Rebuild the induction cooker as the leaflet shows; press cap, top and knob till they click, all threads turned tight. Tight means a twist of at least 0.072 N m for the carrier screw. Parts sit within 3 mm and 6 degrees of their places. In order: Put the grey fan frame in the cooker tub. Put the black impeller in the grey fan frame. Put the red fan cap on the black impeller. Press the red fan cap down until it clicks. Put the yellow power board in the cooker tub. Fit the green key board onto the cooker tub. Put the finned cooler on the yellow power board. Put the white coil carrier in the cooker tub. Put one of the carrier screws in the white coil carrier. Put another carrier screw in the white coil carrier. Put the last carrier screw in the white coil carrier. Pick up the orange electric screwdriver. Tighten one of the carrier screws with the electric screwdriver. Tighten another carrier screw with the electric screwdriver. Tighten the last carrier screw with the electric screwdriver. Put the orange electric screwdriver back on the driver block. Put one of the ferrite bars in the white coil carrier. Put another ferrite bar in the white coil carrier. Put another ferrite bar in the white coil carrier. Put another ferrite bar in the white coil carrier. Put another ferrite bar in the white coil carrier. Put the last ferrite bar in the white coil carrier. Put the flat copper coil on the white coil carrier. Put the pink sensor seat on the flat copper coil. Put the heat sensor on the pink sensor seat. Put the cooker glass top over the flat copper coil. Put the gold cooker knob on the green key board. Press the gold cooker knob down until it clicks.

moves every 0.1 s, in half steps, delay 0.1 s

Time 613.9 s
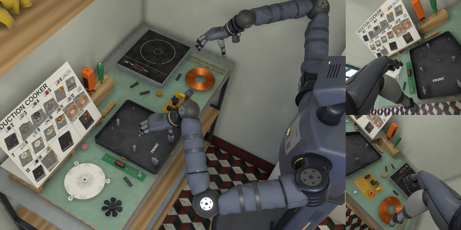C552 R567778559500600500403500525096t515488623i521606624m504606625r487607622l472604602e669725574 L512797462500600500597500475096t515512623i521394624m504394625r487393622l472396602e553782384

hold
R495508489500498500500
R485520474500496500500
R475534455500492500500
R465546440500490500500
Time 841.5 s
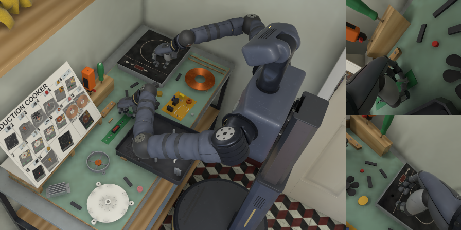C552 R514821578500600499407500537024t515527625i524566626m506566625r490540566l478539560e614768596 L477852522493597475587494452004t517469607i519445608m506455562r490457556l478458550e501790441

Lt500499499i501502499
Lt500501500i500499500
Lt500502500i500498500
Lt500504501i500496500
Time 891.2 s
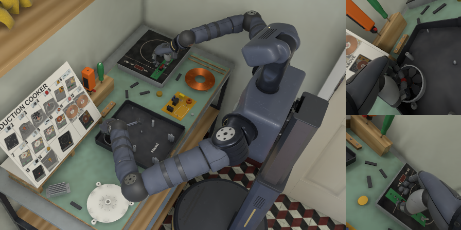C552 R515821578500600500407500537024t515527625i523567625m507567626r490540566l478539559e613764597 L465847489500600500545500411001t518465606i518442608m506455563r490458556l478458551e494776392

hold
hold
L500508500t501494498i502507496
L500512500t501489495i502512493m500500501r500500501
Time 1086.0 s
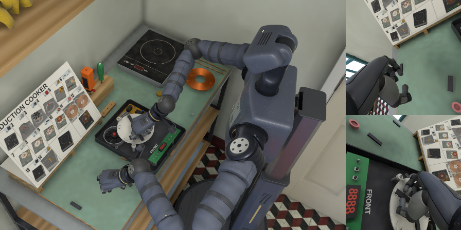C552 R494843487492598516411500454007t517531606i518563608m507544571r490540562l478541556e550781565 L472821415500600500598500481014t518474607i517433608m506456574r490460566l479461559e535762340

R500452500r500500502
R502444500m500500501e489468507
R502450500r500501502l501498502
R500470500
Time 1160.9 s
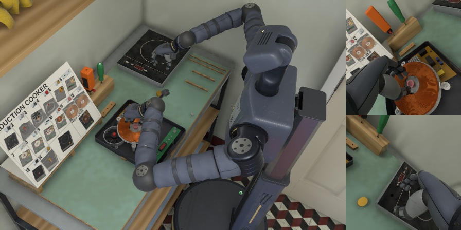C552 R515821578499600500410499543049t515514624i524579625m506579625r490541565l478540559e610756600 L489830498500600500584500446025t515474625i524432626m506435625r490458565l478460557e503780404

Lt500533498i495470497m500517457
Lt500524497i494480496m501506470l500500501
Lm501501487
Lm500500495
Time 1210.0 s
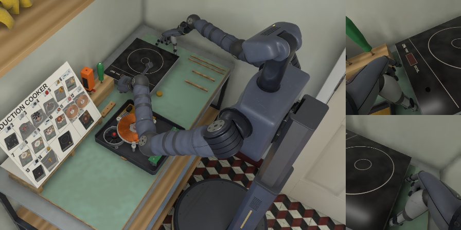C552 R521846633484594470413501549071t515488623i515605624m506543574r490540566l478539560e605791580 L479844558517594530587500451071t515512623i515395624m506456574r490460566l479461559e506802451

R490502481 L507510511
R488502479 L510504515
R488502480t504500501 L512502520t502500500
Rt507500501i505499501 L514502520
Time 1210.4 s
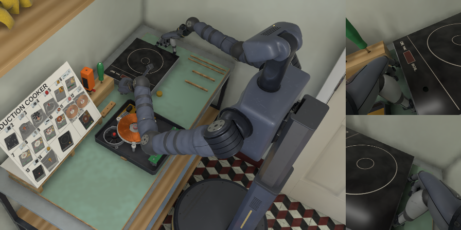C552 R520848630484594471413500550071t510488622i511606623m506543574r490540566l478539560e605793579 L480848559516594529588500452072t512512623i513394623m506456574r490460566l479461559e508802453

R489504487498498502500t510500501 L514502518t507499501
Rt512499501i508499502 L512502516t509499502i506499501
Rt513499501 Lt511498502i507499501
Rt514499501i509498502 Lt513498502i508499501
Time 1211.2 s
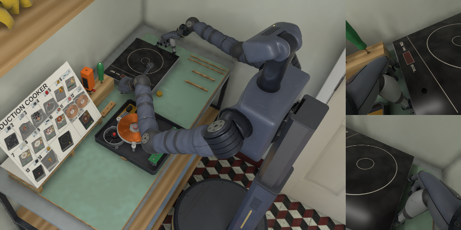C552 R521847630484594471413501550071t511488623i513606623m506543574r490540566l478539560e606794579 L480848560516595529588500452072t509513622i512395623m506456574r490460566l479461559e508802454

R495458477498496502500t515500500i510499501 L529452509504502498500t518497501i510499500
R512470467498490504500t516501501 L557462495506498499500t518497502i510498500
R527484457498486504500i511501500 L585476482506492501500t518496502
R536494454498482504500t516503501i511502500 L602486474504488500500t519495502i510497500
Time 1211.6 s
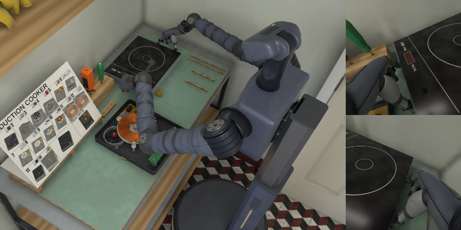C552 R523841630485595471413501549072t513486622i514603624m506543574r490540566l478539560e611794580 L483842558516595528589499454072t511514622i514396624m506456574r490460566l479461559e506802451

R533494456498478504500 L608486474504486500500t520495502
R519496458496472502500t516504501i511503500 L612488473506478499500i510497500e539538492
R504496462496466502500t516504501 L614488475506472499500e548538504
R492496465496460502500t518503501i512502500 L611486479506468501500t521496501i510498500e560536517
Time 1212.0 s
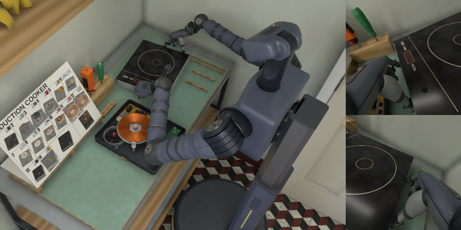C552 R531841626488595470408500539072t514486622i514604624m506543574r490540566l478539560e619796580 L499842550512595529593499464071t511512623i515394624m506456574r490460566l479461559e513810445

R488498464496460502500 L611486485506466501500e569532528
R490496461496460502500i512499501 L610486489506466501500t523498500i510500500e572528537
R495498457496462502500t520501500 L606488492504468500500t524499500e572524539
R495504459496470502500t521501500i513499501 L581490499504476500500t525499500
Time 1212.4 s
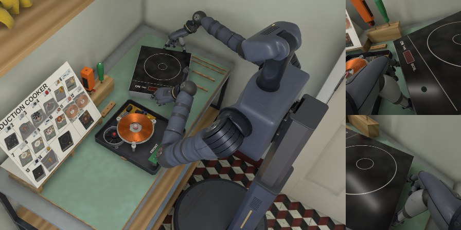C552 R532841623497595468401501513071t512489623i514606623m506543574r490540566l478539560e613792582 L523842541504595532600499491071t511510623i515393623m506456574r490460566l479461559e526817448

R494510463496478500500 L551496508506486501500i511501501
R492518469496486498500t522502501 L524504515506494499500t525498500
R491524471496492498500 L508510517t525498500i511503502
R493526473496496498500i514501501 L500510518506500499500t525498500i511505502
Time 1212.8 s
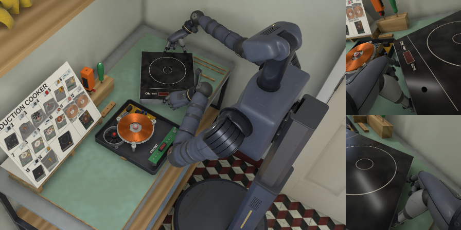C552 R533842621502595468400501499071t512487623i514605624m506543574r490540566l478539560e609790582 L534844539500595532600499504072t511512623i514394623m506456574r490460566l479461559e535821450

R495522473496496498500t522503501 L500508520506502497500t525498500i511506503
R495514473t523503501 L502502520t526497500i511507503
Rt523502500i514499501 Li511509504
Rt524501500 Li511511504
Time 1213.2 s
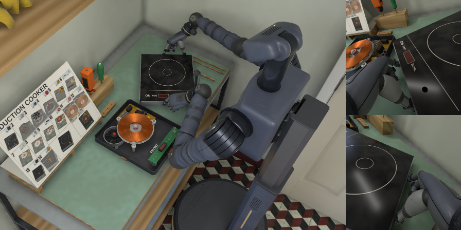C552 R533845621504595468400503499071t512489623i514607623m506543574r490540566l478539560e607790581 L534847538502595532600496504072t513512623i514394623m506456574r490460566l479461559e535821449

R493512473494494499500i514498502 Lt526497500i511512504
Rt525502500
R493510473494496499500i514497502 Lt526496500i511512504
Lt525495500i511512503
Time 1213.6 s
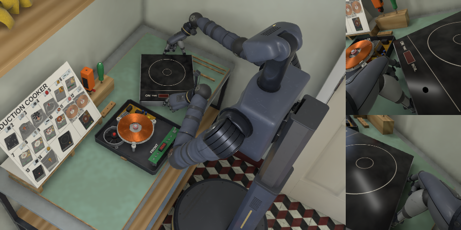C552 R533846621504595468400504499071t513488623i515607623m506543574r490540566l478539560e606789581 L534847538502595532600497504072t513513622i515396624m506456574r490460566l479461559e535821449

Rt523502500 Li511513503
R493510475 L506502521t526494500
R493510489 L505500507506502499500
R494504503496496502500t524502499 L507498493t527493500
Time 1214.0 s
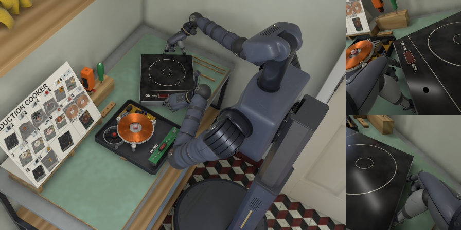C552 R533846621504595468400504499071t513488623i515606623m506543574r490540566l478539560e606789581 L534847538501595532600497504073t514514622i515397624m506456574r490460566l479461559e535821449

R495484507i512497501 L505480489t523493500i508512503
R498462504498500502500i510497501 L501458492504502500500t518494500i506508502e486494502
R507446495498506502500t513502500i506498501 L490444499504506500500t513495500i503504501e475486509
R520446484498514500500t510501499i503499500 L477446503502514500500t509497500i500501500
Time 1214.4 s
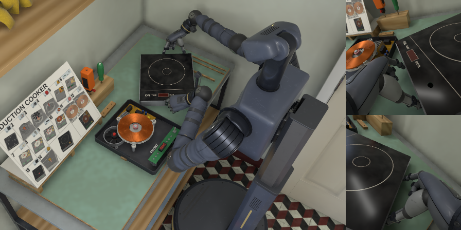C552 R532843624503594467400503498070t525488623i526604625m506543574r490540566l478539560e603785582 L534844535502594534600497502064t527511623i524408627m506456574r490460566l479461559e533822446

R537466472500526500500t508500499i501500500 L461464510502526500500t507498500i500499500
R551486460500536500500t507499499i499502499e632552489 L448484514504534500500t508498500i500497500
R560496451498542500500t510499499i498503499 L438494515504542498500t508499500i500497500
R565496443498548500500t512498499i498503499 L431494518506548499500t508499499i501496499
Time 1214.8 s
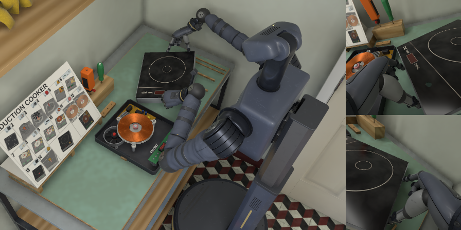C552 R538836622499595468401502511068t521490624i525602625m506543574r490540566l478539560e623794582 L528838535506594533599497488062t525510624i521409627m506456574r490460566l479461559e524818442

R566498433498554500500t512498499i499504499 L427494524506554499500t508499500i501495499
R559498424496556502500t513497499i499504499 L428496532506556499500t505499500i501494499e431452474
R548498417496556502500i499504499 L433494540506556499500i502494499e435448488
R538498412496556500500t516497499 L438496547506556499500t507499500i503495499
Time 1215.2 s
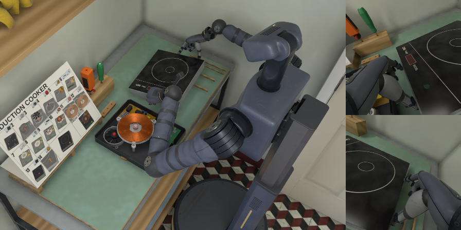C552 R553836610486595473413501550069t512490623i519605624m506543574r490540566l478539560e652797576 L512838538519594528586497450065t518511623i515406627m506456574r490460566l479461559e510811433

R531498411498558500500t520499500i499501500e555528446 L444496552506556499500i504495499
R524496412498560502500t523501501i498500500e530548435 L449496554504556498500t510501500
R516496411498560502500t527502501i498499500e504562428 L457496557506556499500
R504496412498560502500t528504502i497499500 L468496565506556499500t512503499
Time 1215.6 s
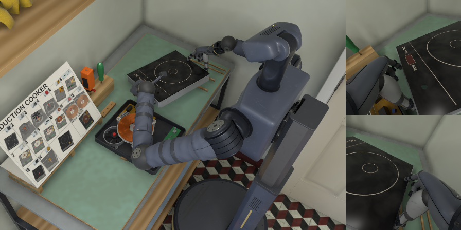C552 R561836596477595480435500576076t506484621i518608623m506543574r490540566l478539560e666802565 L499838545529594520564497423065t513509623i514403625m506456574r490460566l479461559e499799437

R494498413498560502500t528506502i497499500 L476498568506554499500t513503499i505498500
R485498420498556502500t530508503i498499500 L486498567506550497500t515504499i507499501
R482496427498552502500t531509503 L493500564506544497500t516505499i508499501
R483496440498546502500t529510504i499498501 L502498555504538498500t518504499
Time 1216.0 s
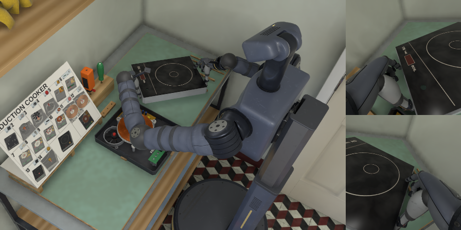C552 R563837578470595492471499596077t504483620i514607623m506543574r490540566l478539560e662815550 L487838557535593507525498403065t510509623i512402625m506456574r490460566l479461559e498790454

R485496452498538502500t529511504i500497501 L511498544504532498500i509499500
R487496470498526502500t529511504 L517496528504520498500t519504498i509499500
R487496486498516504500t530511505i501495502 Lt520505498i510500501
Rt529511505i501494502 Lt521504498
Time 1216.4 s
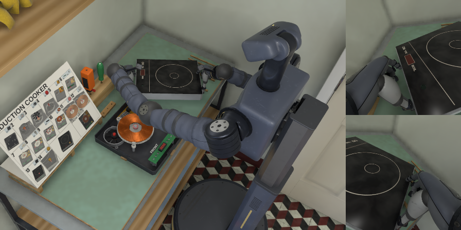C552 R562837569470595499492498600075t502486621i514609622m506543574r490540566l478539560e654822540 L484839565536593501505500400065t511509623i513401625m506456574r490460566l479461559e505781473

Rt530511505i501493502 Lt519502499i509501501
Rt534511505i501493502 Lt519501499i509501501
Rt537511504i501493502
Rt537511505i500491503 Lt517501499i509502501
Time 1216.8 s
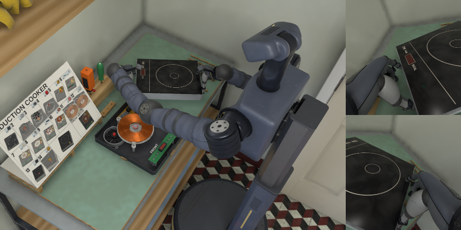C552 R562837568469595499493499600072t500488621i515607623m506543574r490540566l478539560e654823540 L483839565535594502504500400065t513508623i515401625m506456574r490460566l479461559e505781473

R488498499t538512504i500490503 Lt516501500
Ri499488504 Lt518502499i509503501
Rt537513504i499487503 Lt514502500
Rt538513503i499486503 Lt514502500i509504502
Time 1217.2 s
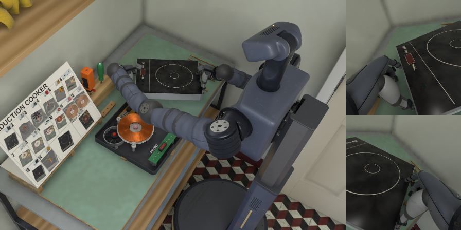C552 R562837568469595500493498600072t502488621i516606624m506543574r490540566l478539560e654823540 L483839565535594501505500400064t512507623i515400625m506456574r490460566l479461559e505781473

Rt539514503 L525494507503504494500t514502500i509505502
Rt539515503i499487503 Li509506502
Rt538516503 Lt516503499
Li510507502
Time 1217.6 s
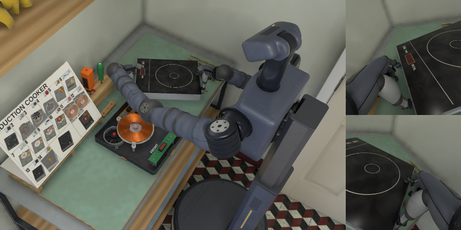C552 R562837568470595501493497600072t504486621i516604624m506543574r490540566l478539560e654822540 L483839565535594501505500400063t510506623i515400625m506456574r490460566l479461559e505780474

Rt537517504
Lt515502500i510508502
Rt538517503 Lt513501500
Rt537517504 Lt512502500i509509503
Rt537518504 Lt512502500
Lt511502500i510509503
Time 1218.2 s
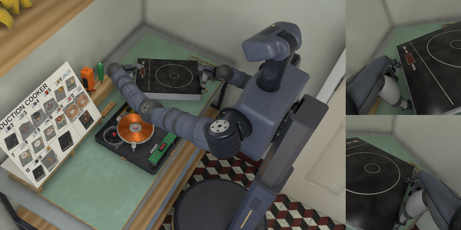C552 R562837568470595500492497600071t505487621i516604624m506543574r490540566l478539560e654822540 L483839565535594502505500400064t509507623i515400625m506456574r490460566l479461559e505780473

hold
Rt536519504i498487503 Lt511501500
Lt510502500
hold
Rt536519504
Rt537520504 Li510508502
Lt511502500
Rt536520504 Li511508502
hold
Rt536521504 Li511509503
Li511510503
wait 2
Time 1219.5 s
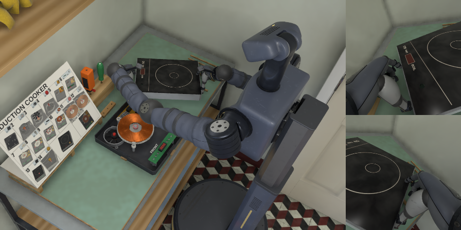C552 R562837568470595500492497600070t505488622i515604624m506543574r490540566l478539560e654822540 L483839565535594502506500400063t508506622i515399625m506456574r490460566l479461559e505780473

Rt536521504
Lt512503501
Rt536522504
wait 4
Rt536523504 Lt512502500
hold
Rt536523503
Lt511502500i512510503
Rt537523503 L526496503
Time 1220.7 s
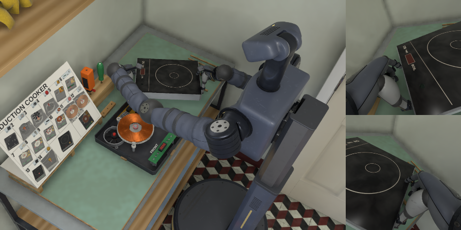C552 R562837568470595500492497600070t505489622i515604624m506543574r490540566l478539560e654822540 L483839565535594502506500400063t508506623i515399625m506456574r490460566l479461559e505780473

hold
L526496503
hold
hold
Rt537524503
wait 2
Ri498487503 Li511510502
Rt538523503 Li511509502
hold
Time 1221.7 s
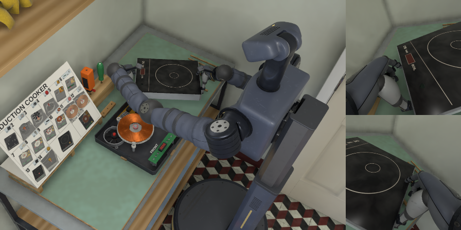C552 R562837568470595500492497600070t505489622i515604624m506543574r490540566l478539560e654822540 L483839565535594502506500400064t508506622i515399625m506456574r490460566l479461559e505780473

Rt537522503 Li511510503
Rt537521503
hold
Rt537520503
hold
Rt537520503
Rt537519503
hold
hold
Rt537518503
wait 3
Rt538517503
hold
hold
Rt537517503 Lt512503501
hold
Lt512502500
Lt512502500
